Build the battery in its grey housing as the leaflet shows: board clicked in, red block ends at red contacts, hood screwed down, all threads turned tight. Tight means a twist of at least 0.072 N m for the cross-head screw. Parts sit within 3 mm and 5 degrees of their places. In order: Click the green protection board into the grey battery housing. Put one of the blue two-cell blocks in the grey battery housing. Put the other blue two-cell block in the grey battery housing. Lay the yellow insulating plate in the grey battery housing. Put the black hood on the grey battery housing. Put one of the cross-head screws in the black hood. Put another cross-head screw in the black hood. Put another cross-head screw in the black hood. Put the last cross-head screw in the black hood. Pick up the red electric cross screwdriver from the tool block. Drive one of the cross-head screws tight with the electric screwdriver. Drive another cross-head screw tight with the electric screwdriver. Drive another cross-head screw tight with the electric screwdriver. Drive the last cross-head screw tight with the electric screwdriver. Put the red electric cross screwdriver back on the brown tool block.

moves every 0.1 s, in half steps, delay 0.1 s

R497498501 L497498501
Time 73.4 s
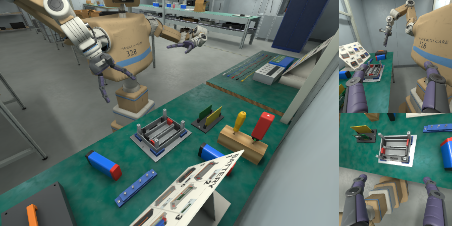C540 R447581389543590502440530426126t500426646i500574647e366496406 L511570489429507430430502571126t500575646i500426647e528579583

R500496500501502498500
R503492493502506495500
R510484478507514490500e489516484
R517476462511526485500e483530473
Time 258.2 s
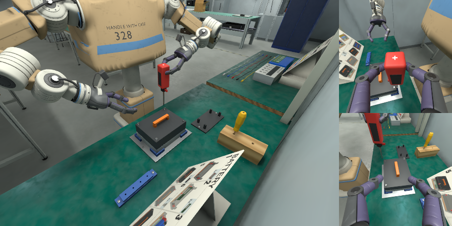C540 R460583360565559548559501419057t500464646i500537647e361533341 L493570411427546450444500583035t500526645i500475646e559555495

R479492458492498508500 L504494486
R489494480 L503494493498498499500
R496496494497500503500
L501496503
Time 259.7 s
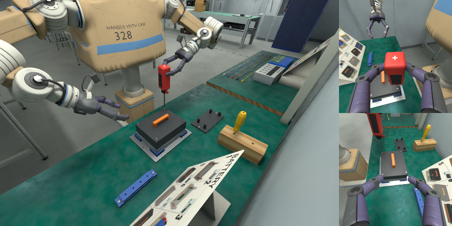C540 R456582352561564545559500420057t500464646i500537647e361531340 L494570407427547450443501582035t500526645i500475646e559555492

hold
hold
hold
L500498504
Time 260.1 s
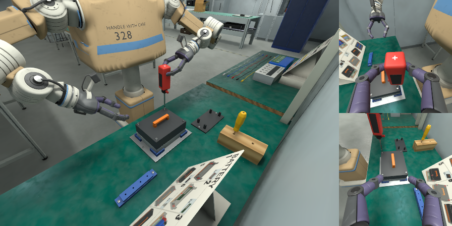C540 R456582352561564545559500420057t500464646i500537647e361531340 L494570408427547450443501582035t500526645i500475646e559555492

L501500507
L503502508
L502502505
L501506503
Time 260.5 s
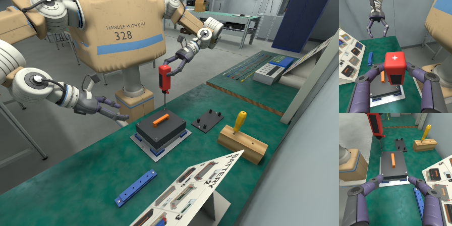C540 R456582352561564545559500420057t500464646i500537647e361531340 L495571408427546449443501582035t500526645i500475646e559555493

L499508502
L499506502
L500506504
L500506504
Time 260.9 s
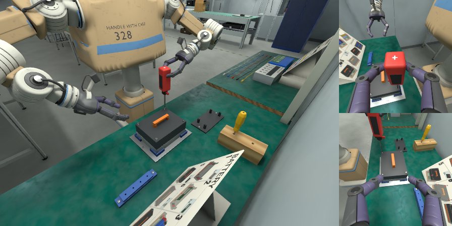C540 R456582352561564545559500420057t500464646i500537647e361531340 L495572408427546449444501583035t500526645i500475646e559556493

L500506504
L500508504
hold
hold
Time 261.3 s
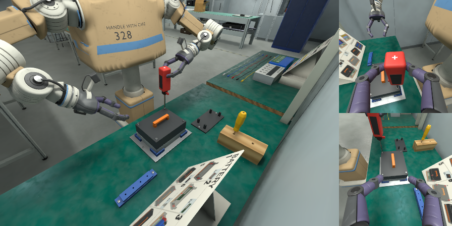C540 R456582352561564545559500420057t500464646i500537647e362531340 L495572408427546449443501582035t500526645i500475646e559556493

hold
L500508504
hold
hold
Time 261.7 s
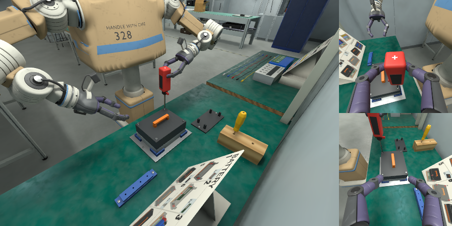C540 R456582352561564545559500420057t500464646i500537647e362531340 L495572408427546449443501582035t500526645i500475646e559556493

hold
L500508504
hold
hold
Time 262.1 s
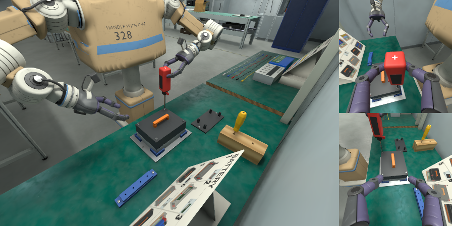C540 R456582352561564545559500420057t500464646i500537647e362531340 L495572408427546449443501582035t500526645i500475646e559556493

L499510506
hold
hold
hold
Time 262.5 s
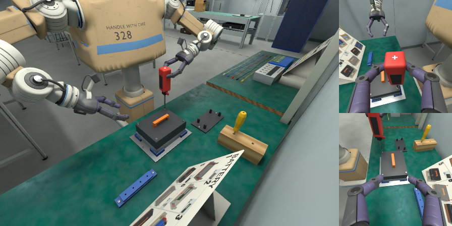C540 R456582352561564545559500420057t500464646i500537647e362531340 L495573408427546449443501582035t500526645i500475646e558556494

hold
L498508504
hold
hold
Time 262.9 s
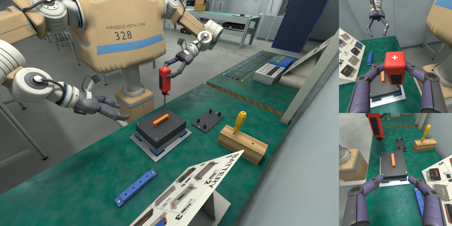C540 R456582352561564545559500420057t500464646i500537647e362531340 L495573408427546449443501582035t500526645i500475646e558556493

L500508504
hold
hold
hold
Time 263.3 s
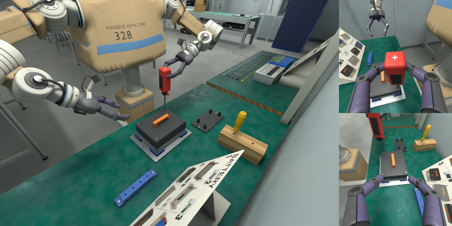C540 R456582352561564545559500420057t500464646i500537647e362531340 L495573408427546449443501582035t500526645i500475646e558556493

hold
hold
hold
hold
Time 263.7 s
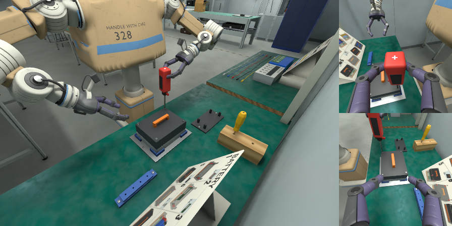C540 R456582352561564545559500420057t500464646i500537647e362531340 L495573408427546449443501582035t500526645i500475646e558556493

hold
hold
hold
hold
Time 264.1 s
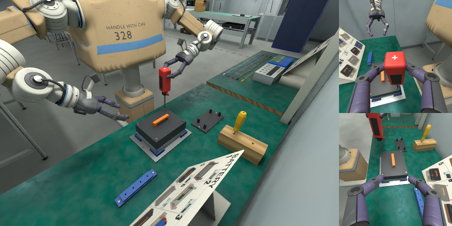C540 R456582352561564545559500420057t500464646i500537647e362531340 L495573408427546449443501582035t500526645i500475646e558556493

hold
hold
hold
hold
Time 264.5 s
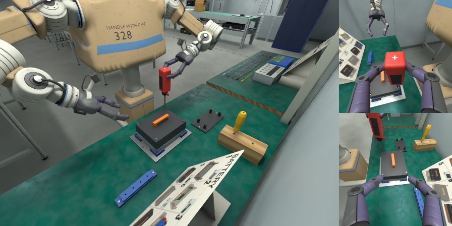C540 R456582352561564545559500420057t500464646i500537647e361531340 L495573408427546449443501582035t500526645i500475646e558556493

hold
hold
hold
hold
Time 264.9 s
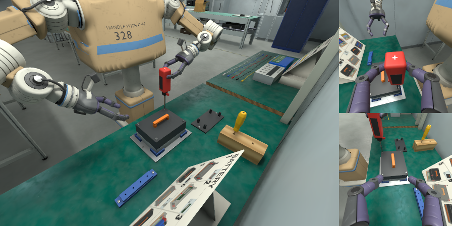C540 R456582352561564545559500420057t500464646i500537647e361531340 L495573408427546449443501582035t500526645i500475646e558556494

hold
hold
hold
Li500539480
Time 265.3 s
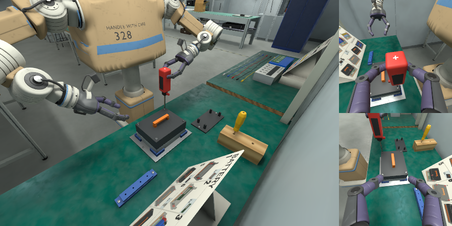C540 R456582352561564545559500420057t500464646i500537647e361531340 L495573407428546448442501581035t500528646i500477645e558557494

hold
Lt500467486i500538482
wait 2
L499500506
L499494506
L498492505498498499500
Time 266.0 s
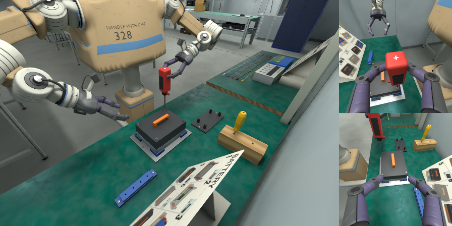C540 R456582352561564545559500420057t500464646i500537647e361531340 L495573408428546448442500581035t500528646i500477644e558557494

L498492505498492499500
L498492505498490499500
R498496504 L498490505498488499500
L498490505498488499500
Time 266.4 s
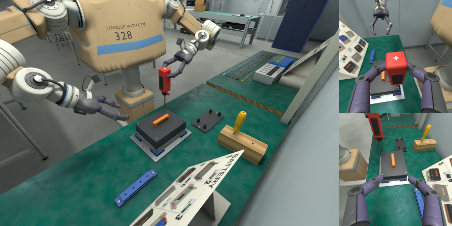C540 R457582352561564545559500420057t500464646i500537647e361531340 L495573408432547444437500577035t500528646i500476645e558558496

L498490504498488499500
L500496504500488500500t500468486i500541480
L499494506500488500500
L499492506500492500500
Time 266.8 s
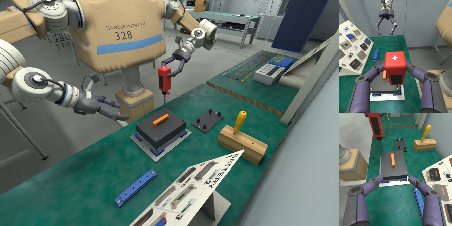C540 R456582352561564545559500420057t500464646i500537647e361531340 L494572408438546437429501571035t500527646i500475646e557559499

L500490504
L499486502
L499486502
hold
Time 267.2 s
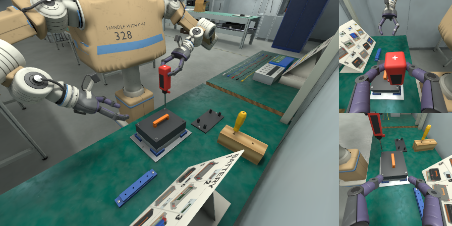C540 R456582352561564545559500420057t500464646i500537647e361531340 L494570408440547435427501568035t500526646i500475646e558558499

hold
L500496504
hold
L501496503500498500500
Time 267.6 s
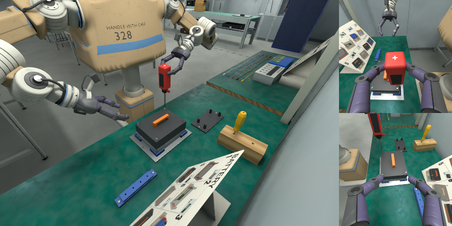C540 R456582352561564545559500420057t500464646i500537647e361531340 L494570408440547435427501568035t500526646i500475646e558558498

hold
hold
hold
L498492504
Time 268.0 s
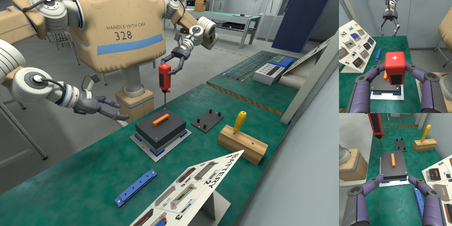C540 R456582352561564545559500420057t500464646i500537647e361531340 L494570408440547435426501568035t500526646i500475646e558558498

L498484504
L493474497498504499500
L484468486499506502500
L466468468499508502500
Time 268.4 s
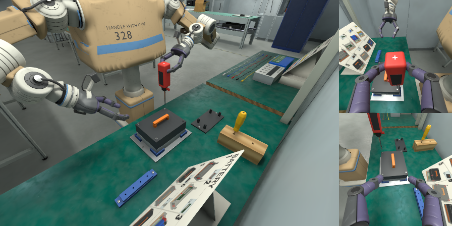C540 R456582352561565545559500420057t500464646i500537647e361531340 L493566407439546436428501569035t500526646i500475646e559556496

L450472450500512500500
L439480440500514500500
L432486435500514500500
L431494434500512500500
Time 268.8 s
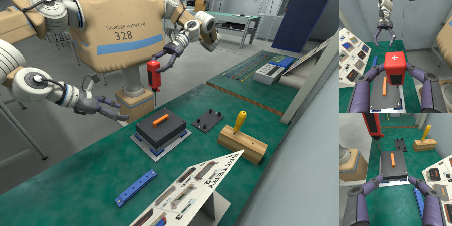C540 R456582352561565545559500420057t500464646i500537647e361531340 L482562396433546442434500575035t500526646i500475646e556554478

L432500435498512499500
L442510444498512499500
L453518453500510500500
L470524469499508502500
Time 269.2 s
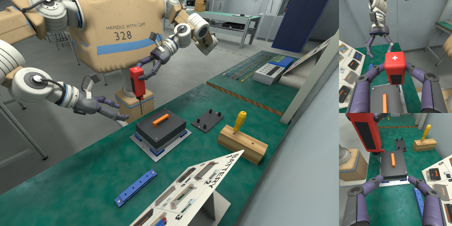C540 R456582352561565545559500420057t500464646i500537647e361531340 L468564381428547449442500582035t500526646i500475646e546553460

L486526487497504501500
L496522498
L498512504
L500504504
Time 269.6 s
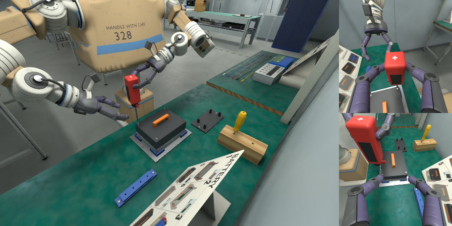C540 R456582352561565545559500420057t500464646i500537647e361531340 L464569378426546451445500583035t500526646i500475646e542555456

hold
hold
hold
hold
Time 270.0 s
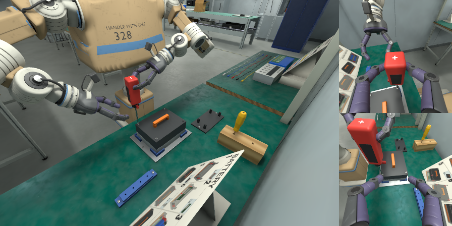C540 R456582352561564545559500420057t500464646i500537647e361531340 L464570378426546451445501583035t500526646i500475646e541556457

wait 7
L501498503
L501502503
L500504504
L500506504
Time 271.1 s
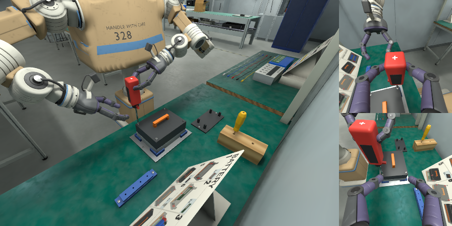C540 R456582352561564545559500420057t500464646i500537647e361531340 L465571378426546451445501583035t500526646i500475646e541556457

L500506504e504496502
L501506503
L501506503
hold
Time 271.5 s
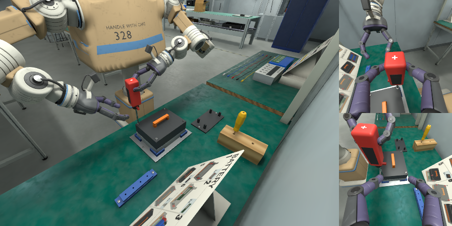C540 R456582352561564545559500420057t500464646i500537647e361530340 L465572378426546450445501583035t500526646i500474646e542556458

L502506505
hold
hold
L500506504
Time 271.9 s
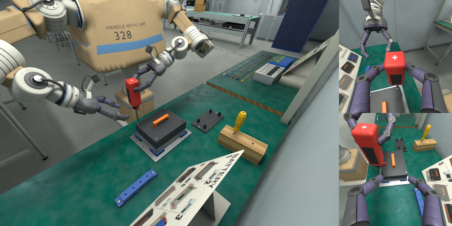C540 R456582352561564545559500420057t500464646i500537647e362531340 L465572378426545450445501583035t500526646i500474646e542556458

hold
L500508504
hold
hold
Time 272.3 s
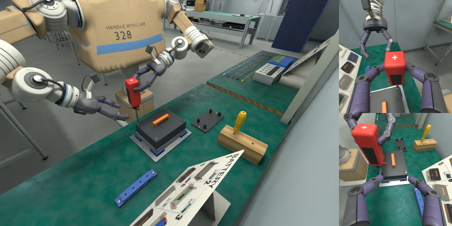C540 R456582352561564545559500420057t500464646i500537647e362531340 L465572378426545450445501583035t500526646i500474646e542556458

hold
L500508504
hold
L500508504
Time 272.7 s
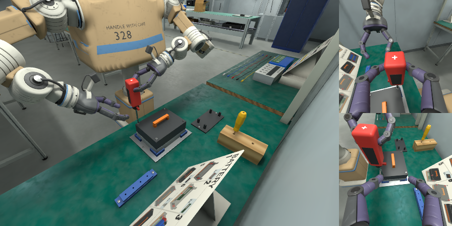C540 R456582352561564545559500420057t500464646i500537647e362531340 L465572378426545450444501583035t500526646i500474646e542556458

hold
L500508504
hold
L500508504
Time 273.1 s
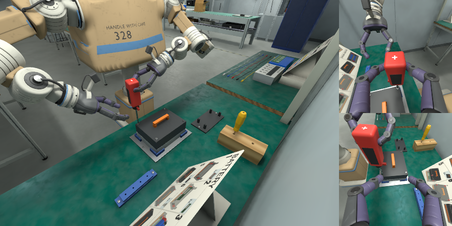C540 R456582352561564545559500420057t500463646i500537647e362531340 L465573378426545450444501583035t500526646i500474646e542557458

hold
L500510504
hold
hold
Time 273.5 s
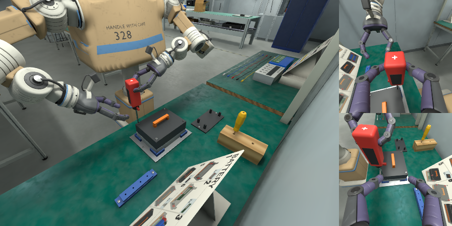C540 R456582352561564545559500420057t500464646i500537647e362531340 L465573378426545450444501583035t500526646i500474646e542557458

hold
hold
hold
hold
